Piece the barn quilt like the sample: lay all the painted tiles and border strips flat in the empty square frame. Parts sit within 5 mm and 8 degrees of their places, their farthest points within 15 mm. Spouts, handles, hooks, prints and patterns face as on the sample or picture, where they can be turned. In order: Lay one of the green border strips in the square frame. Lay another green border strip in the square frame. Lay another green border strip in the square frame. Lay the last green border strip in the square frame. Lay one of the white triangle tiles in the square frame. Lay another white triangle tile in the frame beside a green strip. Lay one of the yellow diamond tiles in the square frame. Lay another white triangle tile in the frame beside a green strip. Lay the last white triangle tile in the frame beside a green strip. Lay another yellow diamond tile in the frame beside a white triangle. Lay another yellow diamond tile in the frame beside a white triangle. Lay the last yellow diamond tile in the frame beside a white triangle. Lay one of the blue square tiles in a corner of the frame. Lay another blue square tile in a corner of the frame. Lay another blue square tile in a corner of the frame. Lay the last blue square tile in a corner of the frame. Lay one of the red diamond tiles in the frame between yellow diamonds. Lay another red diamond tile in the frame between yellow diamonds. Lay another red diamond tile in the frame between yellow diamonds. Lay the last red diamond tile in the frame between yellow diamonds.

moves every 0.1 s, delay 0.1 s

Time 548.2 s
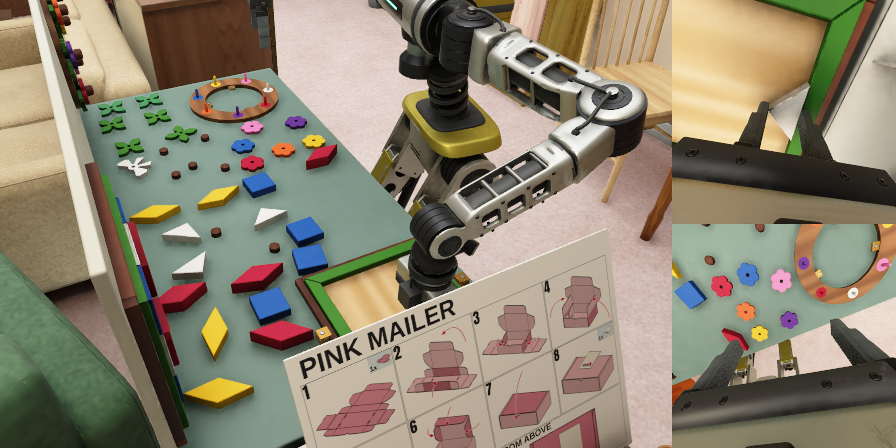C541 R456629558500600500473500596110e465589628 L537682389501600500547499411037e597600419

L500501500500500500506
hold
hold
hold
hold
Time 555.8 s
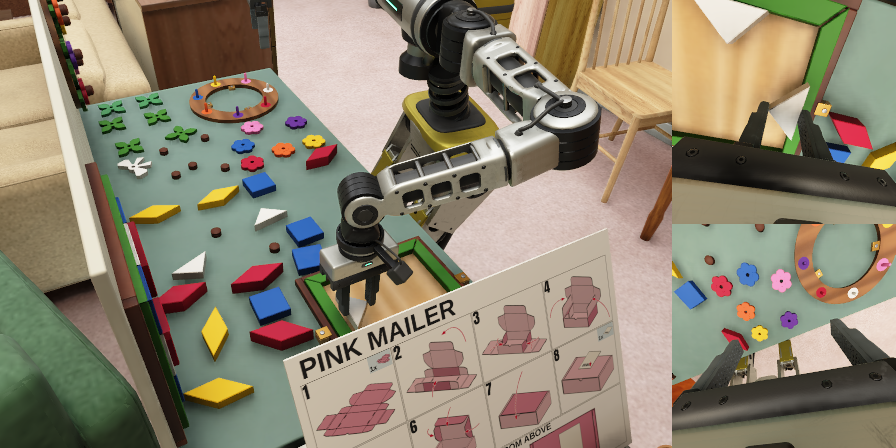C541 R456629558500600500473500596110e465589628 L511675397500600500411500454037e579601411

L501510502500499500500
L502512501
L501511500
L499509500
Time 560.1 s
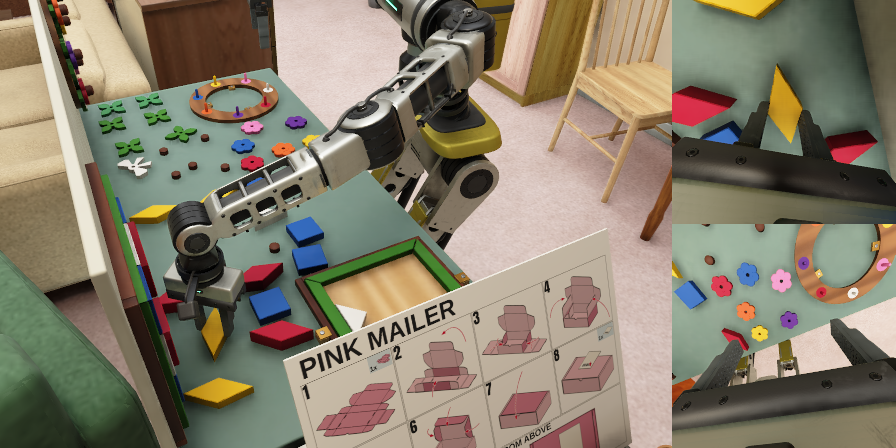C541 R456629558500600500473500596110e465589628 L452685392500600500403500525038e514611423

L501492499
L502484500
L507476500500498500500
L515473501500496500500
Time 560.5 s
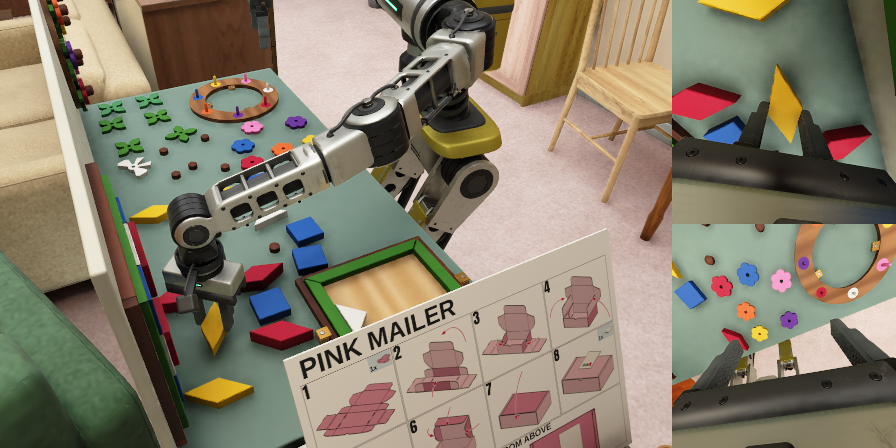C541 R456629558500600500473500596110e465589628 L453680392500600500403500524038e516609422

L531480502501493500500
L547491503501489500500
L558498503501486500500
L562500504501485500500
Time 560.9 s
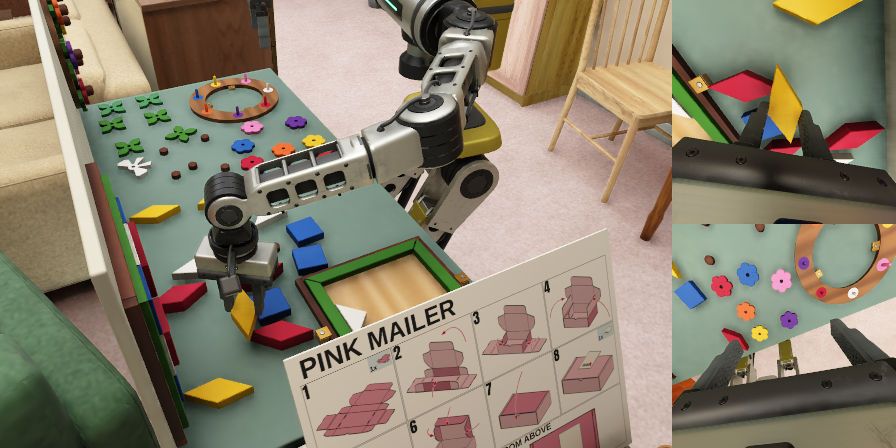C541 R456629558500600500473500596110e465589628 L469673393500600500401500511038e534602412

L563501504500485500500
L563500504500485500500
L563500504501484499500
L563501504501484499500
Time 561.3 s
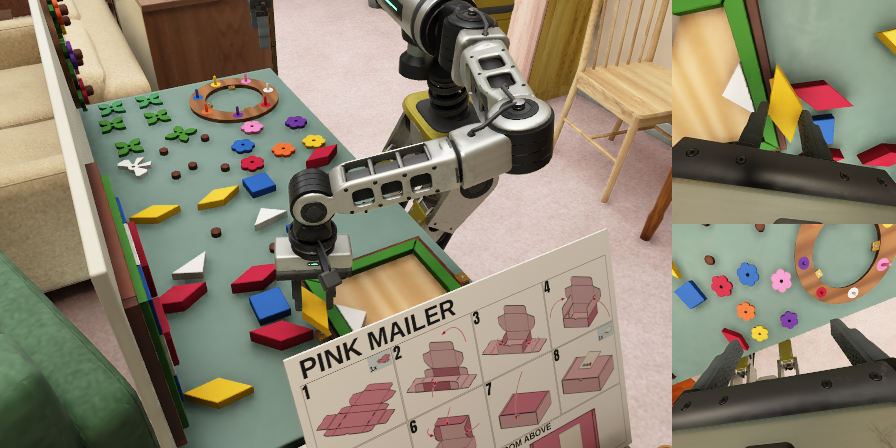C541 R456629558500600500473500596110e465589628 L497673395499600500401499488038e563601408

L563501504501485500500
L562501504500485500500e557501521
L558501503500486499500e551503524
L552502503501487499500e544502524
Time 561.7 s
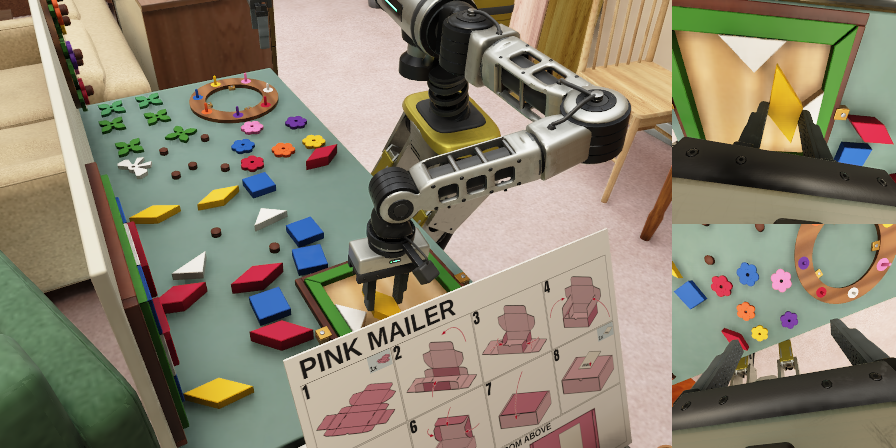C541 R457629558500600500473500596110e465590628 L524673397499600500406499465038e589601415

L536507502501491500500
L519510501500496500500
L507507501
L502503500500499499500
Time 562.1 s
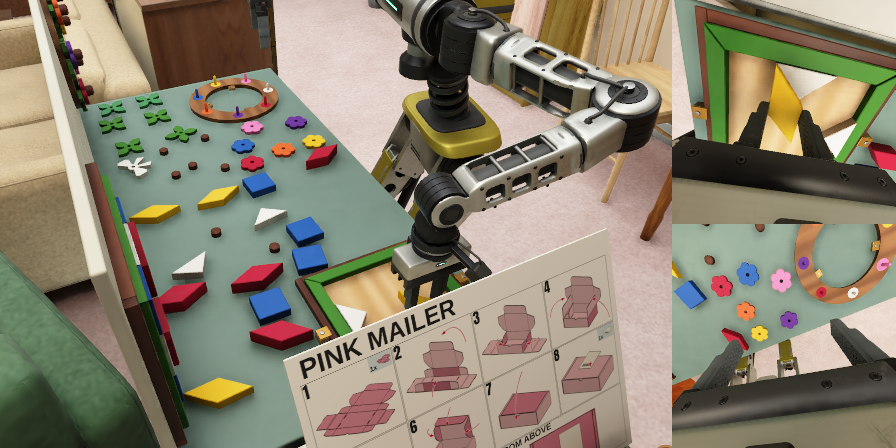C541 R456629558500600500473500596110e465589628 L538676398499600500411500455038e603601423

hold
L500500500500500500500
hold
L499500502
L499501503500499500500
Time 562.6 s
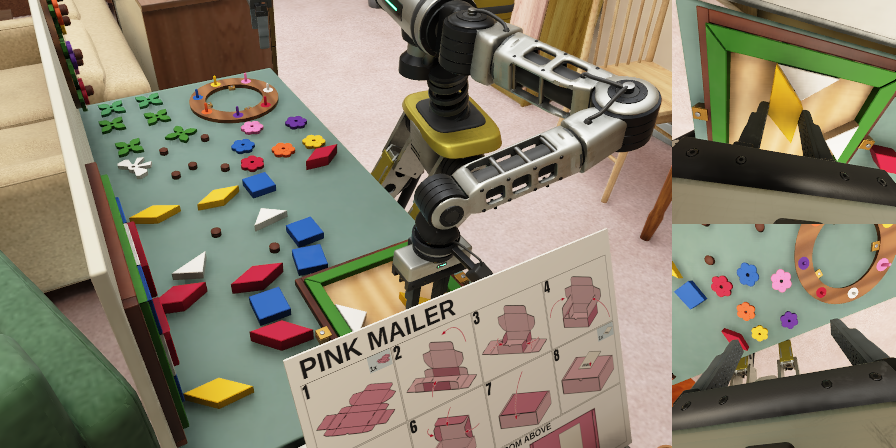C541 R456629558500600500473500596110e465589628 L538676398500600500411500454038e603601423

L499502503
L500503501
L500508500
L500513500
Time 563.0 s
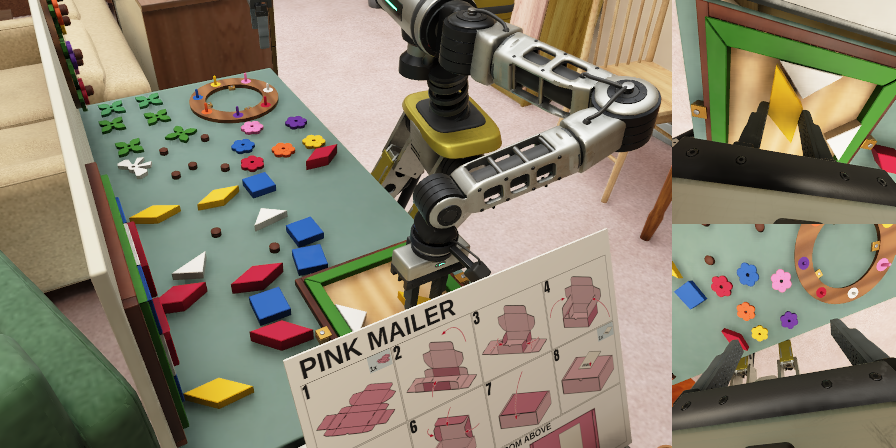C541 R456629558500600500473500596110e465589628 L538677399500600500411500453038e603601423

L500513499500501500500
L500509498
L500505498
L500502499500500500510
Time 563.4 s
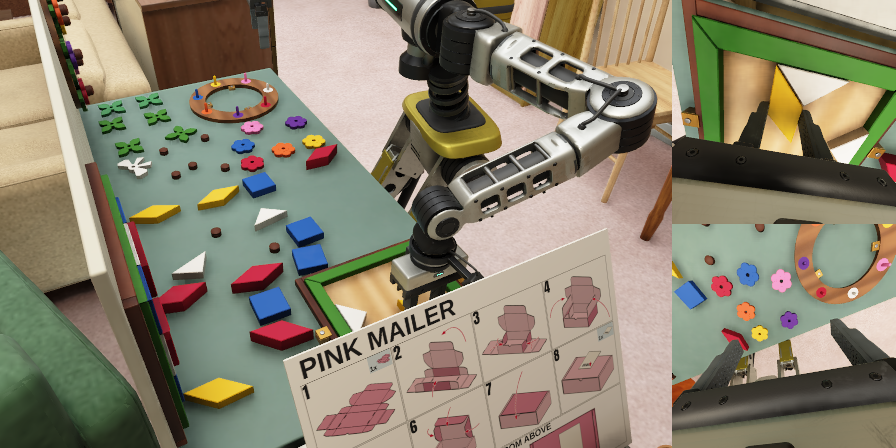C541 R456629558500600500473500596110e465589628 L538682398500600500411500454038e601601421

L500500500500500500505
hold
L499494500
L498487501500501500500
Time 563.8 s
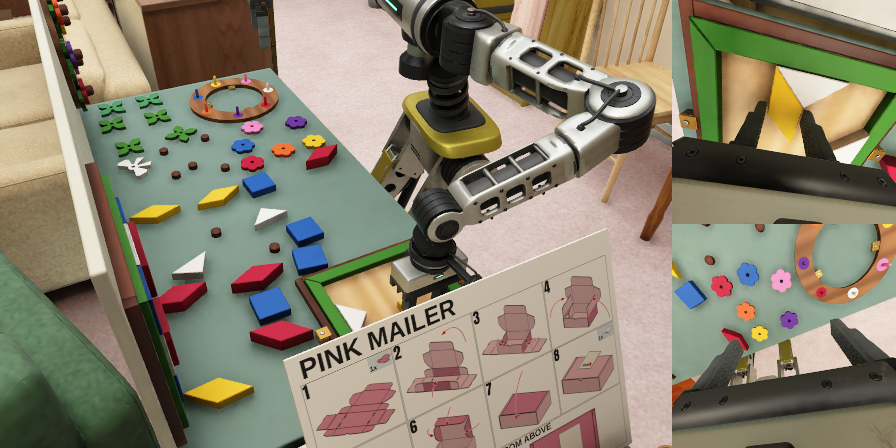C541 R456629558500600500473500596110e465589628 L538683398500600500411500454043e601601421

L489482504500504500500
L478481507500508500505e490504494
L462487511500512500500
L450495514500516500500
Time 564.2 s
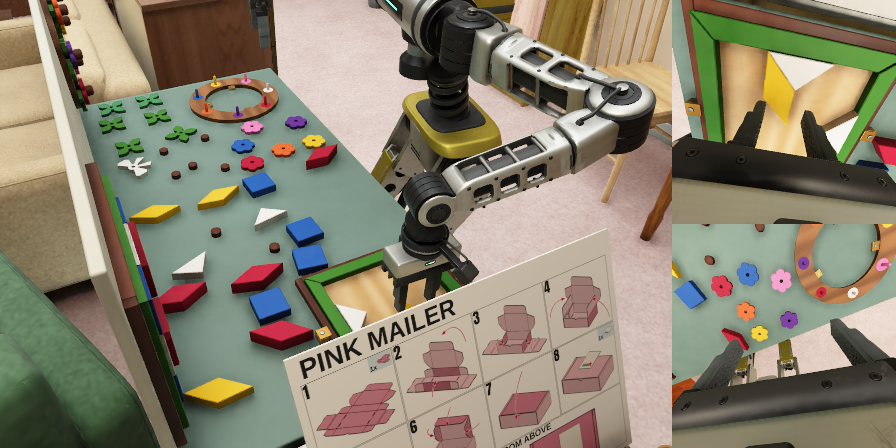C541 R456628558500600500473500596110e465589628 L533675400500600500408500460048e599601420

L445500516500518500500
L444500516500519500500
L444499516500519500500
L444500517500519501500
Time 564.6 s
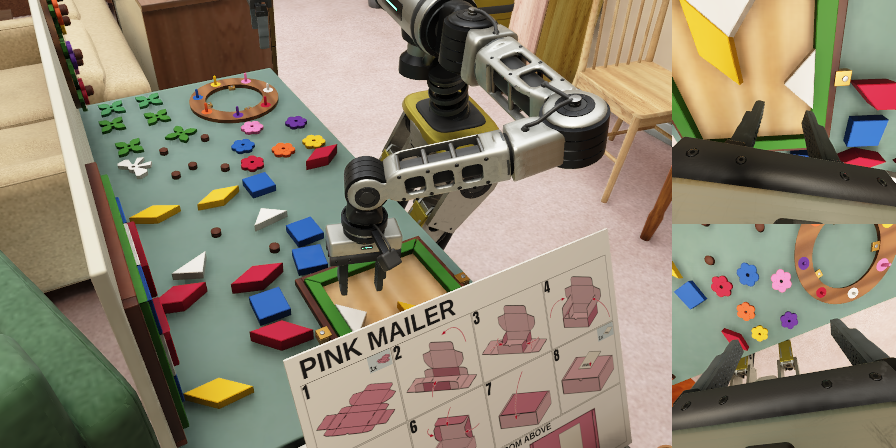C541 R456629558500600500473500596110e465589628 L509674406500600500401500486048e579601411

L444500517500519501500
L445500517500518500500e443498499
L445500517500518500500e443496504
L444499516499519501500
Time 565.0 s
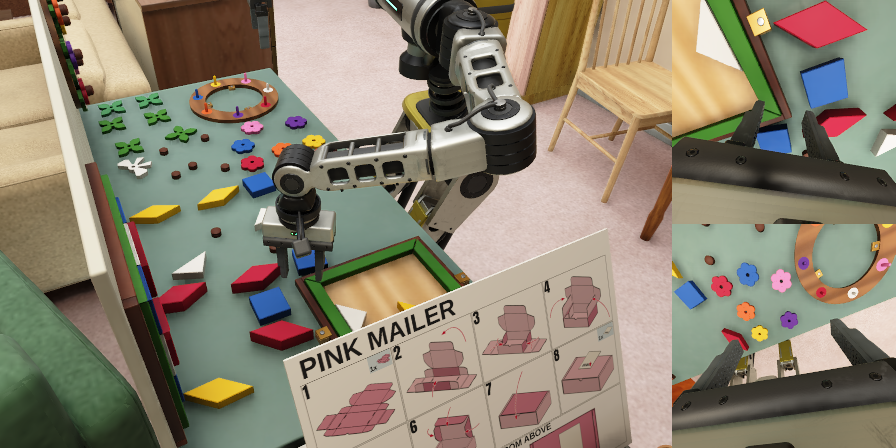C541 R456628558500600500473500596110e465589628 L484674414500600500401500515048e554601408

L444499516499519501500
L444500516500519500500
L444500516500518500500
L446500516500518501500
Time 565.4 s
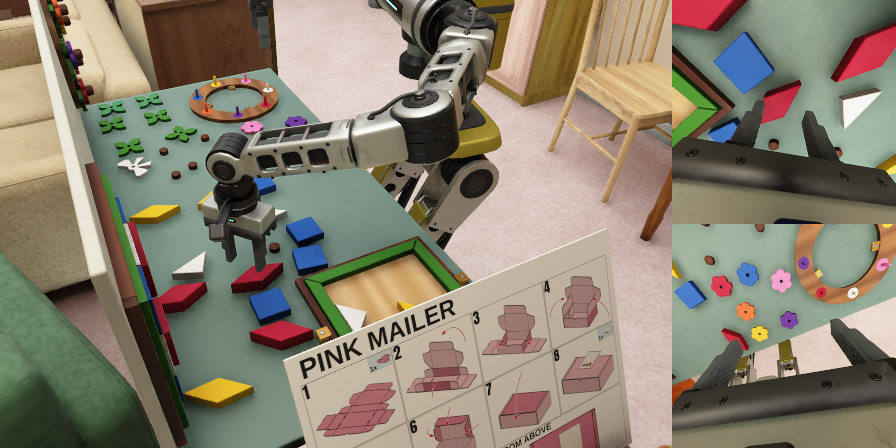C541 R456629558500600500473500596110e465589628 L459674420500600500410500543048e529601414

L455504514500515501500
L466510510500511501500
L480514505499507501500
L492515502
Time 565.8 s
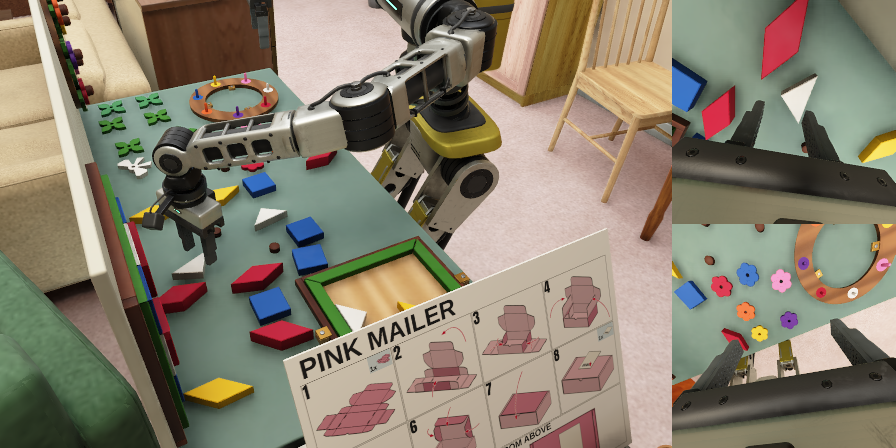C541 R456629558500600500473500596110e465589628 L439676426500600500421500562048e510605426

L498509500
L499503499500500500500
hold
hold
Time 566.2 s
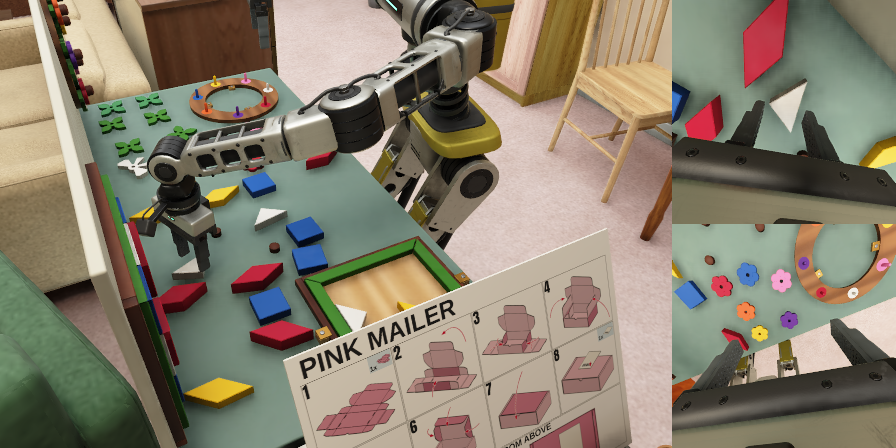C541 R456629558500600500473500596110e465589628 L437680427500600500423500564048e507607429

L501505500
L501509499
L500510499
L500507499
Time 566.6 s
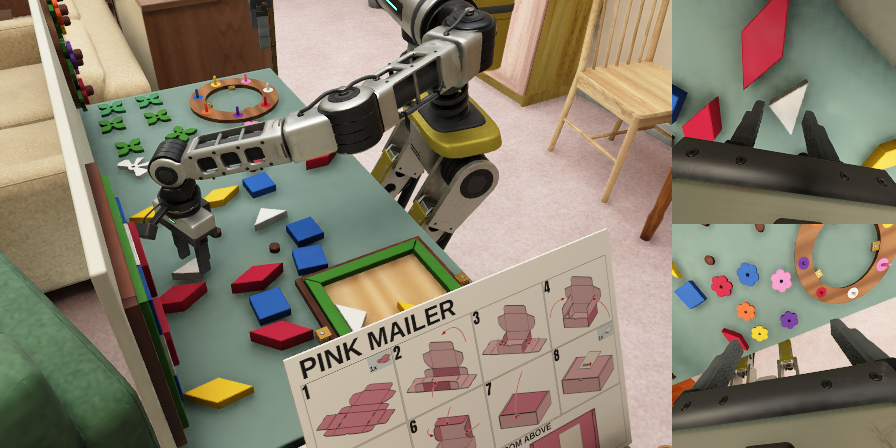C541 R456629558500600500473500596110e465589628 L437682427500600500423500564048e507608429

L500504500
hold
hold
L500500500500500500460
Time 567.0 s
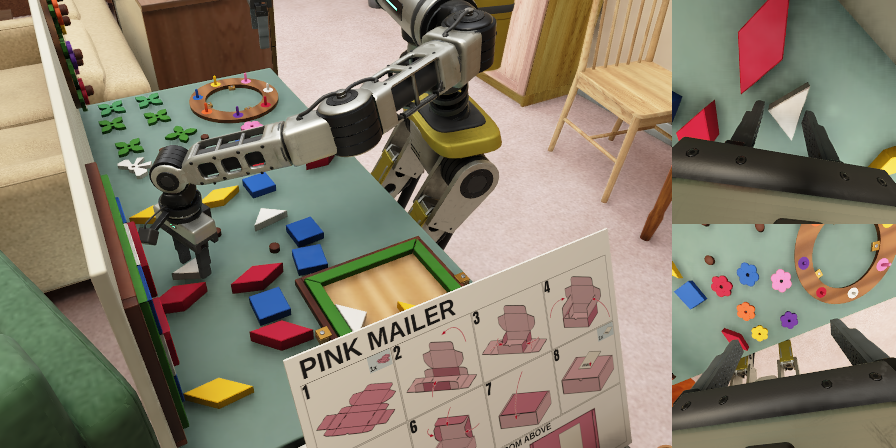C541 R456629558500600500473500596110e465589628 L437684427500600500423500564048e506609430

L500500500500500500460
L500500500500500500460
L500500500500500500490
L500499500500500500490
L500493500500500500490
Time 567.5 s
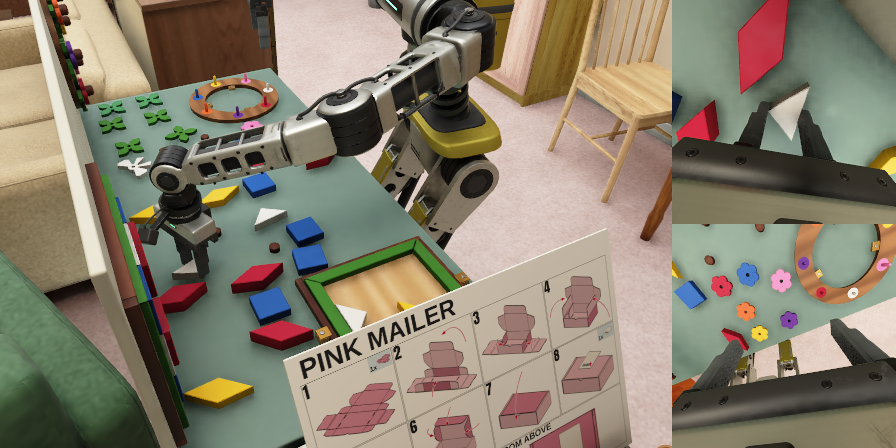C541 R456629558500600500473500596110e465589628 L437684427500600500423500564037e506609430

L501486500
L505478500
L511474499500501500500
L525479498500504500500
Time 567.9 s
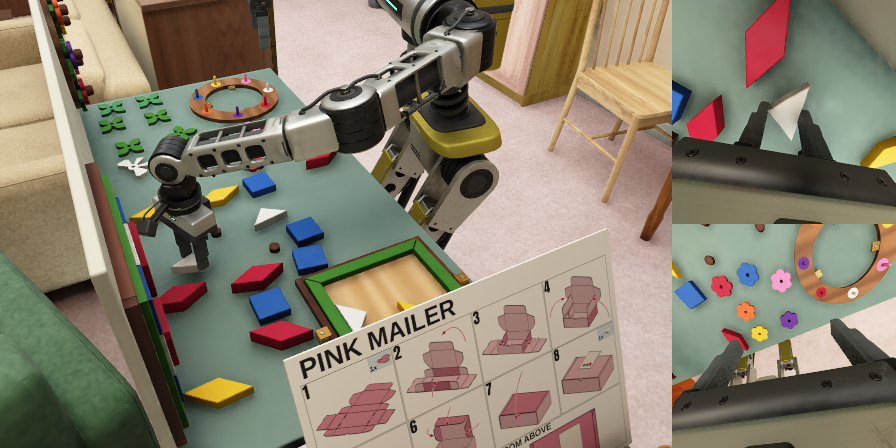C541 R456629558500600500473500596110e465589628 L438679427500600500423500564037e508606428

L540489498501506500500
L549496498501507499500e543490472
L551499498500507499500e545491476
L552501498500507499500
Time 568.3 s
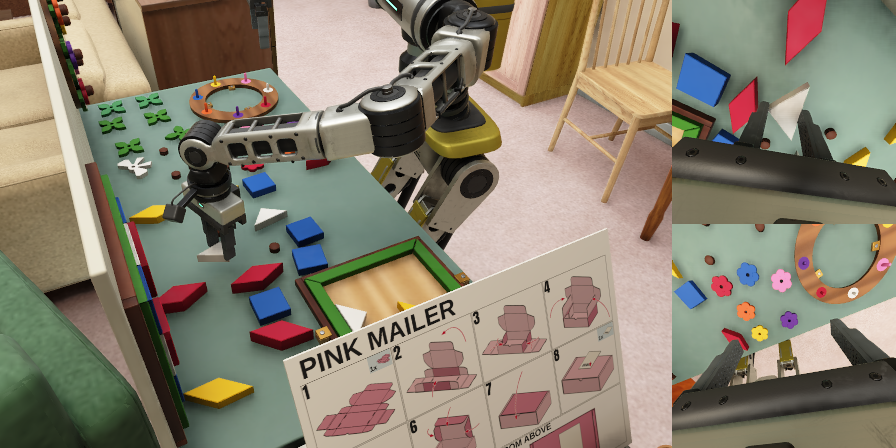C541 R456629558500600500473500596110e465589628 L454672426499600500429500570037e524601417

L553501497501507499500
L552500497501507500500
L552500497500508500500
L552501498500508499500
